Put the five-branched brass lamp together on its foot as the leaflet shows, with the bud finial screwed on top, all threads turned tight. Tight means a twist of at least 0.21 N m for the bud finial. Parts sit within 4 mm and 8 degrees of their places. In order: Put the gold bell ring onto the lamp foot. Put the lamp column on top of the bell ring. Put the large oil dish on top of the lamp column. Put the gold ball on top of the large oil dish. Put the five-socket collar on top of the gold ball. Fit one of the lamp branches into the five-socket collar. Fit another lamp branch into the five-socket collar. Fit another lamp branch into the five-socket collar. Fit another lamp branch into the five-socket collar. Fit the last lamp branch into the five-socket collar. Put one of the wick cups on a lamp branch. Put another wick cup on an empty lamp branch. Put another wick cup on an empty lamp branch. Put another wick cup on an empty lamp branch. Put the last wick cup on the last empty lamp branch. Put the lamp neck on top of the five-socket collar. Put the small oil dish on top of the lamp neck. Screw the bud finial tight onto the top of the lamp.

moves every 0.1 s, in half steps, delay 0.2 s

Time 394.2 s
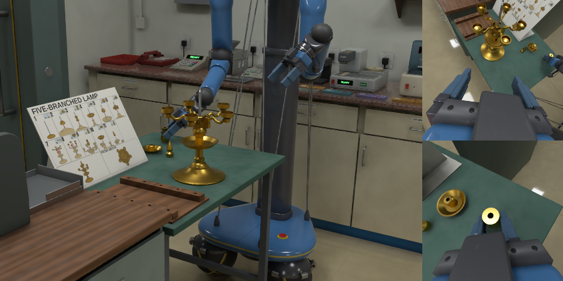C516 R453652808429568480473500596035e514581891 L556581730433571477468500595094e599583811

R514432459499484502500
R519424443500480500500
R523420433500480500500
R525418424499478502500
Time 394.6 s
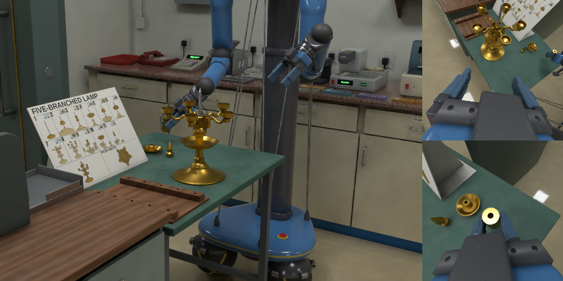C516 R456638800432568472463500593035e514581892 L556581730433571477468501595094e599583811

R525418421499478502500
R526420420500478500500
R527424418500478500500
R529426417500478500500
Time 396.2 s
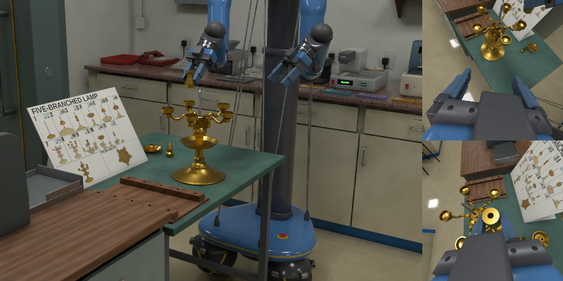C516 R483578724466568435411499546035e507575834 L556581730433571477468500595094e599583811

R530474428498476499500
R521488450499482502500
R510498472499488502500
R505504488498492499500
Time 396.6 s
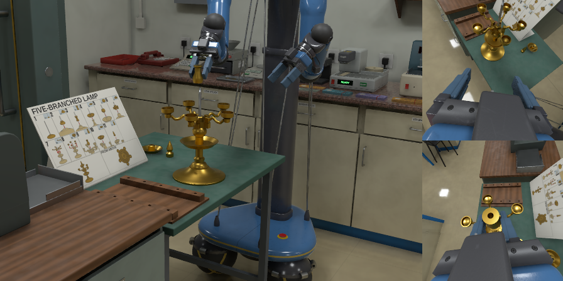C516 R489573708478567430405499530035e506568821 L556581730433571477468500595094e599583811

R501502496498494499500
hold
R500500503
hold
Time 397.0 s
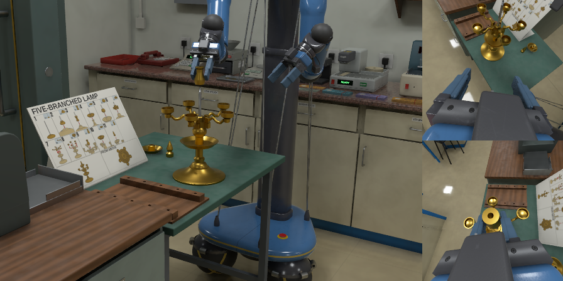C516 R490574706481567428403500525035e505568820 L556581730433571477468500595094e599583811

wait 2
R502498501
R502500501
R503504503
R502504504
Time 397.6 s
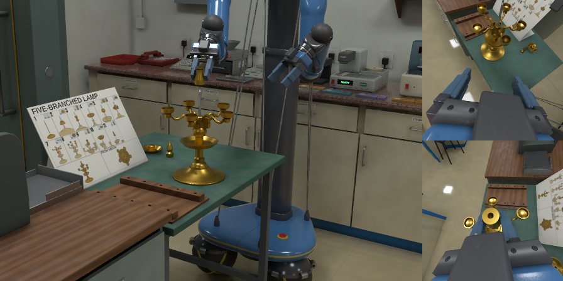C516 R490574706481567428403500525035e506568821 L556581730433571477468500595094e599583811

R502504504
R500506503
R502508501
R502508501
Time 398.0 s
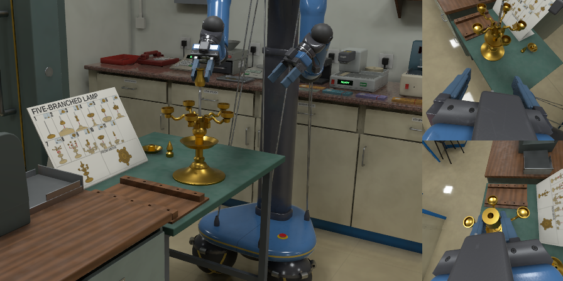C516 R490575707481567428403500525035e506569822 L556581730433571477468500595094e599583811

R502508501
R500508503
R499508502
R500508500
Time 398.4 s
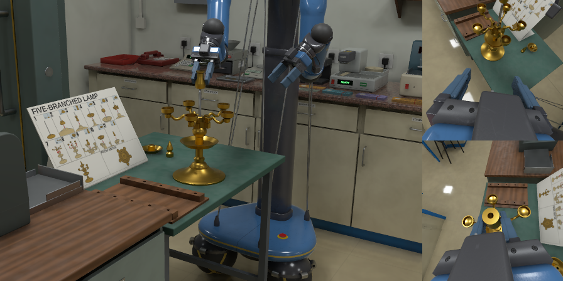C516 R490578707481567428403500525035e506569823 L556581730433571477468500595094e599583811

R502506501
R502504501
hold
hold
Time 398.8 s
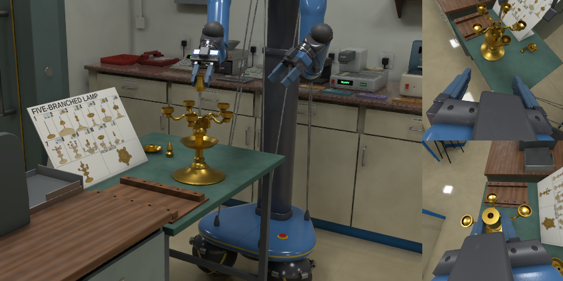C516 R490580707481567428403500525035e506570823 L556581730433571477468500595094e599583811

hold
R500508503
R500522503
R500544500
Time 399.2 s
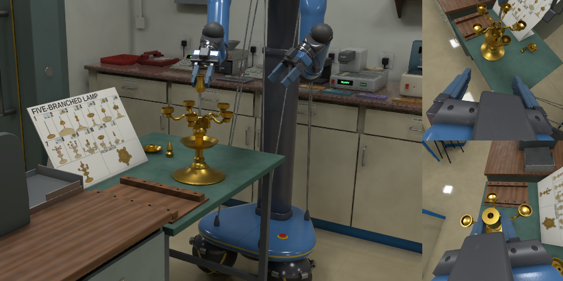C516 R490581707481567428403500525035e506570823 L556581730433571477468500595094e599583811

R500562500
R500568503
R500560503
R500544503
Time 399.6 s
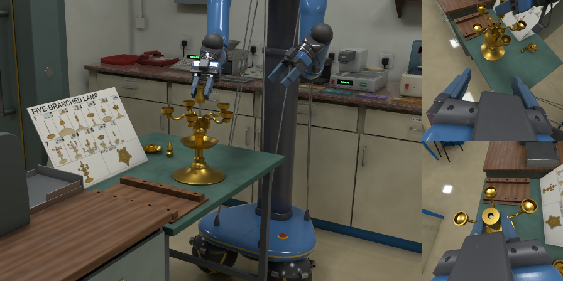C516 R490593707481567428403500525035e506572826 L556581730433571477468500595094e599583811

R500526503
R502512501
R500506500500500500525
R500502500
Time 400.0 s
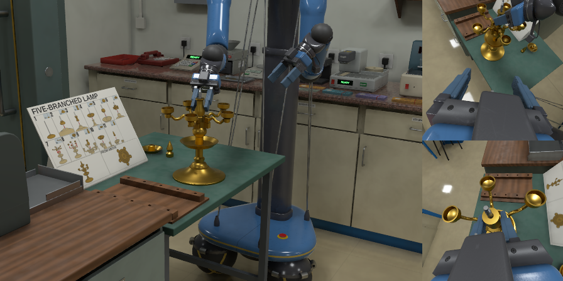C516 R490601707481567428403500525035e506572828 L556581730433571477468500595094e599583811

hold
hold
hold
hold
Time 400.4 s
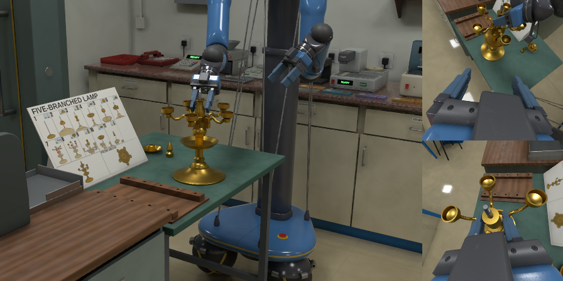C516 R490601707481567428403500525056e506572828 L556581730433571477468500595094e599583811

hold
hold
R502496507
R504490514
R506478524
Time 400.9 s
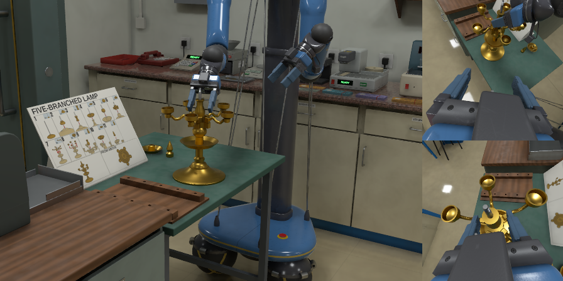C516 R490601707481567428403500525060e506573828 L556581730433571477468500595094e599583811

R508468533
R511458546
R512454560500502500488
R506458573500504500500
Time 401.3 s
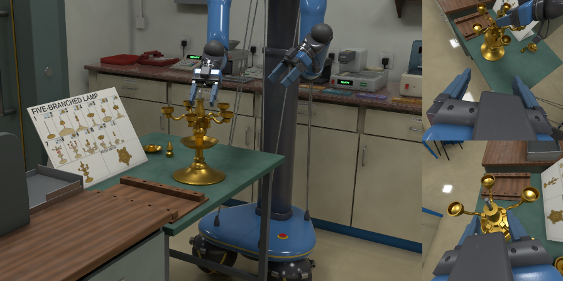C516 R492594714481567428403500525060e507575834 L556581730433571477468500595094e599583811

R495470583502504501500
R485490589503506500500
R473510590501508498500
R462530588500508500500
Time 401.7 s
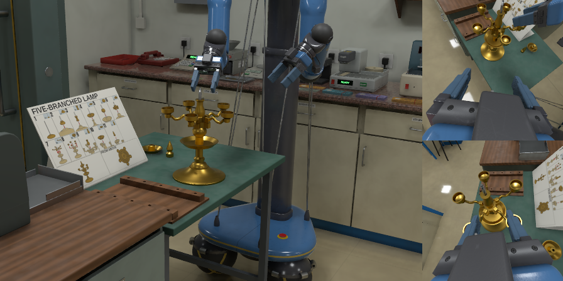C516 R491588732479568429404500528048e508580847 L556581730433571477468500595094e599583811

R456542586502508501500
R454552579503508500500
R452558572501508498500
R450562568501508498500
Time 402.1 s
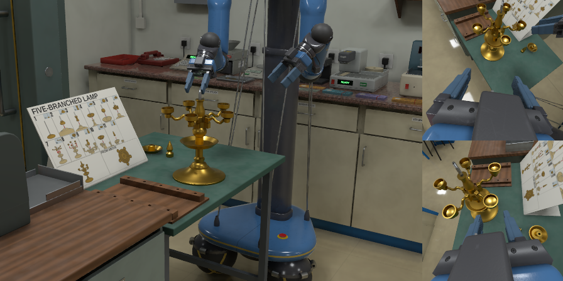C516 R482596751475568431406500534048e508583865 L556581730433571477468500595094e599583811

R450564565502508501500
R450568562502508501500
R450570559503508500500
R448570558501508498500
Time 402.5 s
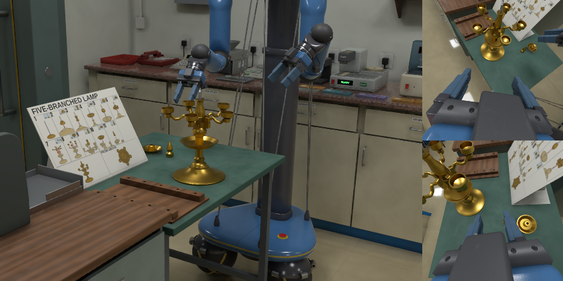C516 R471611765472569433408500539048e511583879 L556581730433571477468500595094e599583811

R448572555500508500500
R448574553502508501500
R449574548503508500500
R451570542501508498500
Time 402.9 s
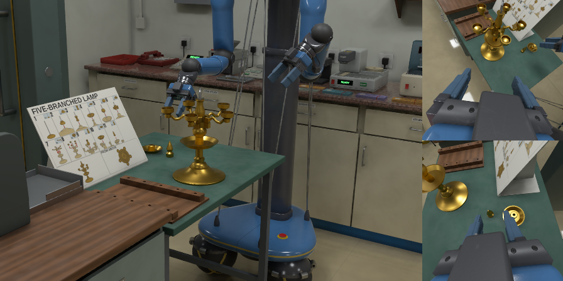C516 R459627777468570436410500544048e516582885 L556581730433571477468500595094e599583811

R456564536500508500500
R468548523502506501500
R478534510502504501500
R486520501
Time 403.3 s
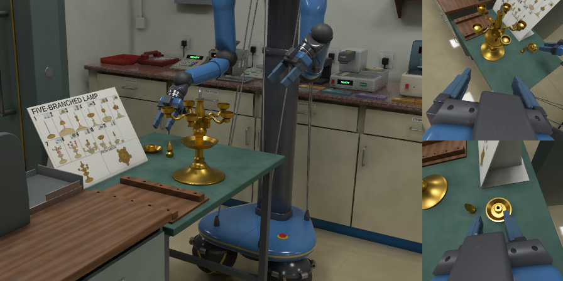C516 R450640785465570438413500549048e518582883 L556581730433571477468500595094e599583811

R493510499
hold
R500500500501502498500
hold
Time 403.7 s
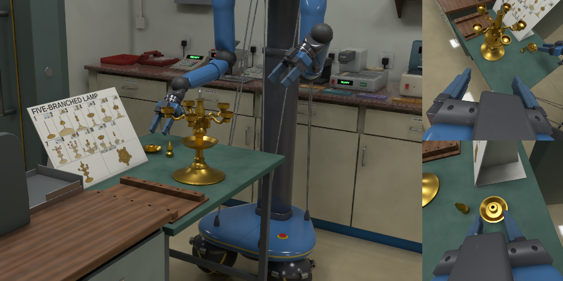C516 R448643785465570438413500549048e517582882 L556581730433571477468500595094e599583811

R500498500500500500500
hold
hold
R498504496
R496508492
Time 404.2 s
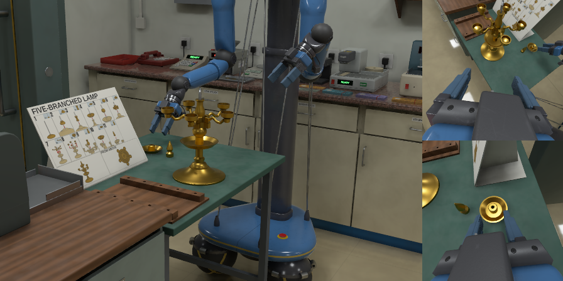C516 R448643785465571439413500550048e517582882 L556581730433571477468500595094e599583811

R492516485
R487522478
R485528474
R482532472
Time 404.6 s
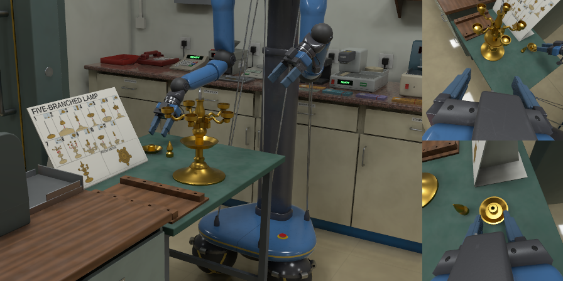C516 R447646782465571439413500550048e514583878 L556581730433571477468500595094e599583811

R484530473
R487526478
R492518485
R495510490
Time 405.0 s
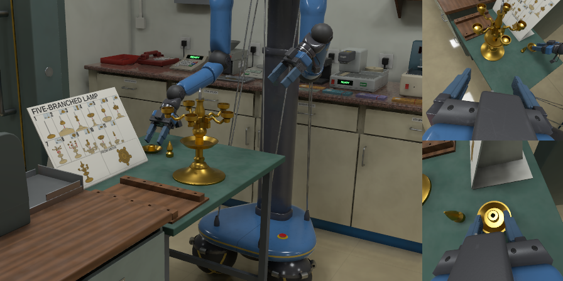C516 R443653776465571439413500550048e509583871 L556581730433571477468500595094e599583811

R497504497
hold
hold
hold
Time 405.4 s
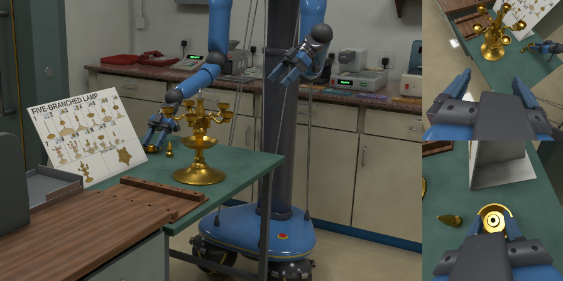C516 R442655775465571439413500550048e508583870 L556581730433571477468500595094e599583811

R500500500500500500460
R500500500500500500460
R500498500500500500460
R500498500500500500460
R500500500500500500469
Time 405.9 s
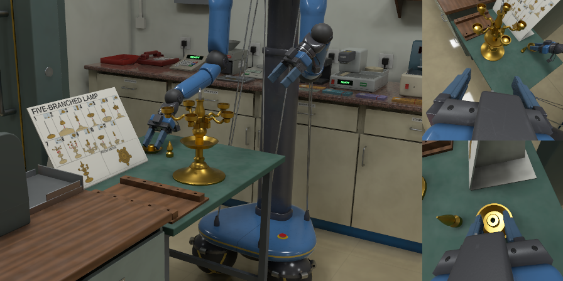C516 R442655775465571439413500550031e508583870 L556581730433571477468500595094e599583811

hold
R501496498
R503490500
R503474500500498500500
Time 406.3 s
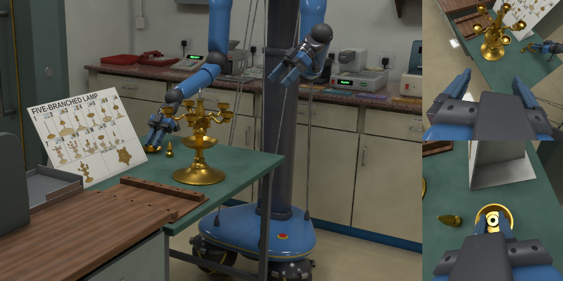C516 R442655775465571439413500550027e508583870 L556581730433571477468500595094e599583811

R503456500
R506436492
R513416482500498500500
R519404471500496500500
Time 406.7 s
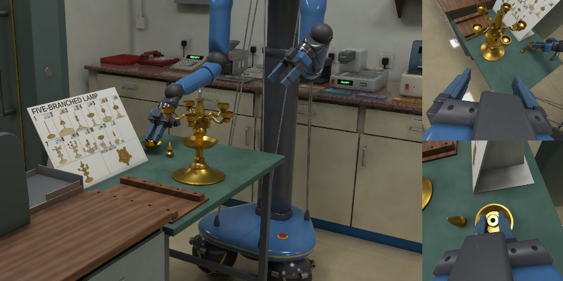C516 R443646774465571439413500549027e510583872 L556581730433571477468500595094e599583811

R524402465498494499500
R526402460497494500500
R529404456499494502500
R533406452500494500500
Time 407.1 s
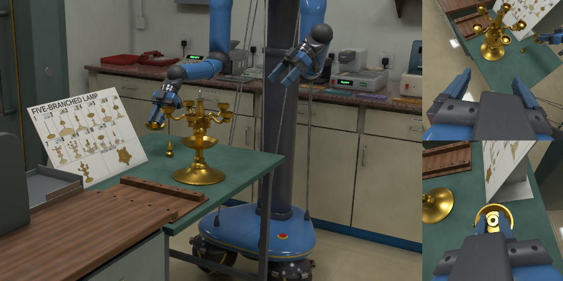C516 R448625767467571437411500546027e509583872 L556581730433571477468500595094e599583811

R536408449
R535410446500496500500
R538412443500494500500
R542416441500492500500
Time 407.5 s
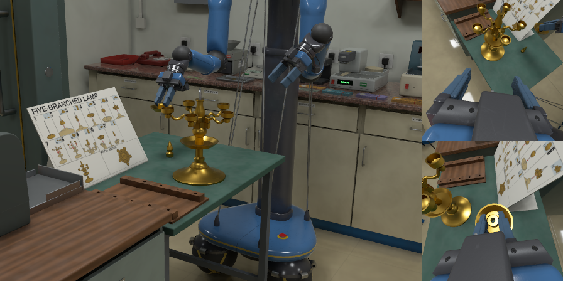C516 R456604756469571436410500543027e506583864 L556581730433571477468500595094e599583811

R543420440500492500500
R544424435498494499500
R547428432498494499500
R551434428500492500500
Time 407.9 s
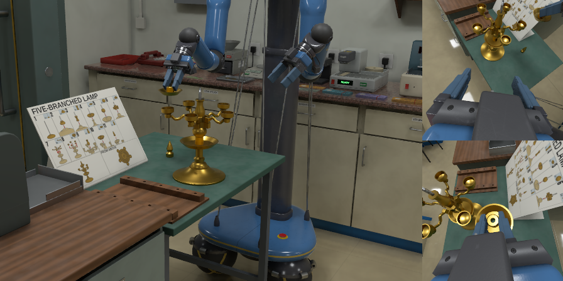C516 R465587743473571435408500539027e502581849 L556581730433571477468501595094e599583811

R553438425500492500500
R556448422500492500500
R559458419500492500500
R557474420500490500500
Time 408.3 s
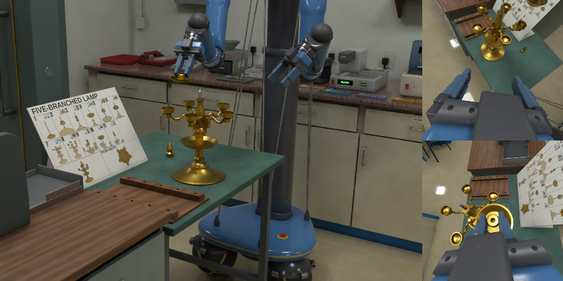C516 R477574726477571434406500533027e502574832 L556581730433571477468501595094e599583811

R553490425498490499500
R543504440497492500500
R529512459
R515514479500496500500
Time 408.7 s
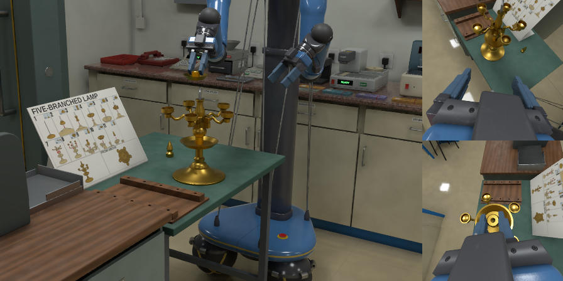C516 R488571710481571432404500527027e505567820 L556581730433571477468500595094e599583811

R505512494
R500506500
hold
hold
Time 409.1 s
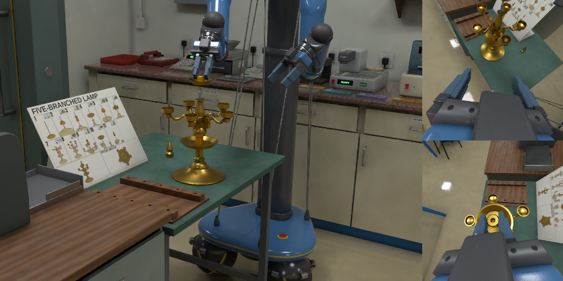C516 R491574707482571432403500525027e506567819 L556581730433571477468500595094e599583811

hold
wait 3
R500502500
R498506499497500500500
R497506500
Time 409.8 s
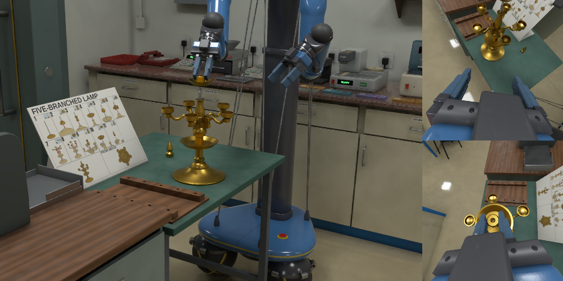C516 R490574707482571432403500525027e506567819 L556581730433571477468500595094e599583811

R497506500
R500506500
R502508501
R502508501
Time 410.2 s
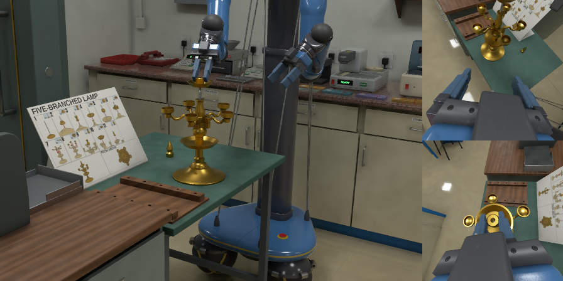C516 R490576706482570431403500526027e505567820 L556581730433571477468500595094e599583811

R500506500
R500506500
R500508500
R499508502
